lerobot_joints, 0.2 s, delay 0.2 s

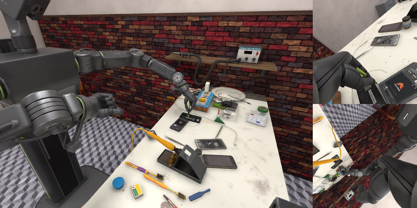R joints 81 49 -74 112 129 -42 -140, 485 -5 317, 60 76 -24, -79 54 -29, 16, tips 14 20 91, 14 59 92, 5 37 62, -8 34 56, -18 33 50. L joints 83 71 -104 70 116 -33 -19, 571 481 83, 3 -15 -99, -99 11 -5, 0, tips 16 -29 104, 14 -46 106, 5 -38 53, -8 -34 48, -17 -32 45. Torso joints 662. Camera 762 -319 558, -40 78 -48, 89 46 0
{"right_j1.pos": 81.4, "right_j2.pos": 49.4, "right_j3.pos": -74.2, "right_j4.pos": 111.7, "right_j5.pos": 129.4, "right_j6.pos": -42.2, "right_j7.pos": -139.5, "right_grip.pos": 19, "right_thumb_x.pos": 14.0, "right_thumb_y.pos": 19.6, "right_thumb_z.pos": 90.8, "right_index_x.pos": 14.2, "right_index_y.pos": 58.6, "right_index_z.pos": 91.7, "right_middle_x.pos": 5.4, "right_middle_y.pos": 36.7, "right_middle_z.pos": 62.1, "right_ring_x.pos": -8.3, "right_ring_y.pos": 33.8, "right_ring_z.pos": 55.7, "right_little_x.pos": -18.1, "right_little_y.pos": 33.2, "right_little_z.pos": 50.0, "left_j1.pos": 82.8, "left_j2.pos": 71.1, "left_j3.pos": -103.5, "left_j4.pos": 70.1, "left_j5.pos": 116.1, "left_j6.pos": -32.7, "left_j7.pos": -19.2, "left_grip.pos": 0, "left_thumb_x.pos": 16.2, "left_thumb_y.pos": -29.0, "left_thumb_z.pos": 104.4, "left_index_x.pos": 13.8, "left_index_y.pos": -45.5, "left_index_z.pos": 105.7, "left_middle_x.pos": 5.3, "left_middle_y.pos": -37.7, "left_middle_z.pos": 52.9, "left_ring_x.pos": -8.0, "left_ring_y.pos": -34.2, "left_ring_z.pos": 48.0, "left_little_x.pos": -17.1, "left_little_y.pos": -31.5, "left_little_z.pos": 45.4, "t1.pos": 662.4}

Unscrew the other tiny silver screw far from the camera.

{"right_j1.pos": 81.6, "right_j2.pos": 49.5, "right_j3.pos": -74.2, "right_j4.pos": 111.8, "right_j5.pos": 129.5, "right_j6.pos": -42.2, "right_j7.pos": -139.3, "right_grip.pos": 19, "right_thumb_x.pos": 14.2, "right_thumb_y.pos": 18.9, "right_thumb_z.pos": 91.2, "right_index_x.pos": 14.7, "right_index_y.pos": 58.9, "right_index_z.pos": 91.7, "right_middle_x.pos": 5.5, "right_middle_y.pos": 36.1, "right_middle_z.pos": 62.0, "right_ring_x.pos": -8.4, "right_ring_y.pos": 33.9, "right_ring_z.pos": 55.4, "right_little_x.pos": -17.6, "right_little_y.pos": 33.1, "right_little_z.pos": 49.9, "left_j1.pos": 73.5, "left_j2.pos": 59.4, "left_j3.pos": -88.1, "left_j4.pos": 42.6, "left_j5.pos": 135.8, "left_j6.pos": -61.5, "left_j7.pos": -66.4, "left_grip.pos": 0, "left_thumb_x.pos": 16.0, "left_thumb_y.pos": -49.3, "left_thumb_z.pos": 96.2, "left_index_x.pos": 17.6, "left_index_y.pos": -24.7, "left_index_z.pos": 95.8, "left_middle_x.pos": 5.3, "left_middle_y.pos": -37.7, "left_middle_z.pos": 52.9, "left_ring_x.pos": -8.2, "left_ring_y.pos": -34.4, "left_ring_z.pos": 47.7, "left_little_x.pos": -16.9, "left_little_y.pos": -32.3, "left_little_z.pos": 45.1, "t1.pos": 660.6}
